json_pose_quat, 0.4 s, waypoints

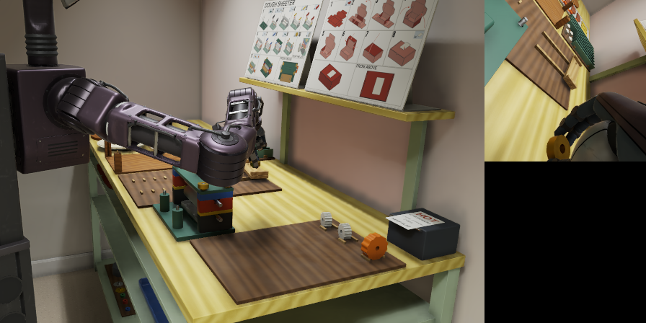R 491 -240 166, 24 -21 -95, 65 76 0, 21, tips 13 22 105, 20 56 106, 5 55 105, -9 35 47, -18 35 43. Base. Camera -362 -1057 486, 68 69 -26, 72 -70 3
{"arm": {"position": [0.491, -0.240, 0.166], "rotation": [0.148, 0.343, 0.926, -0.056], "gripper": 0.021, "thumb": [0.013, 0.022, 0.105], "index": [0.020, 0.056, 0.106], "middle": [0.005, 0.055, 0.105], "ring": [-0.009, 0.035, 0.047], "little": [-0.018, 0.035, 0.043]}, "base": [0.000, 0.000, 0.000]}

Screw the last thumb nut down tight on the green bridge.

{"arm": {"position": [0.467, -0.122, 0.172], "rotation": [0.156, 0.135, 0.978, -0.021], "gripper": 0.006, "thumb": [0.014, 0.035, 0.101], "index": [0.019, 0.048, 0.104], "middle": [0.005, 0.049, 0.103], "little": [-0.018, 0.035, 0.042]}}
